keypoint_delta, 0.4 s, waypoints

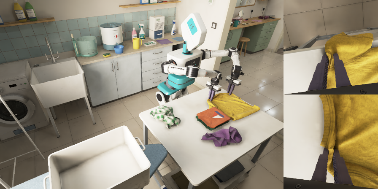R 622 938 1244, 1 100 -1, 47 -1 -88, 13. L 837 938 1334, 0 100 -1, 47 -1 -88, 15. Base. Camera 952, -1 57 82, 100 3 0

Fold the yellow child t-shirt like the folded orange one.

R499502499502500496496500508 L499503500496500511504500497 B500500500
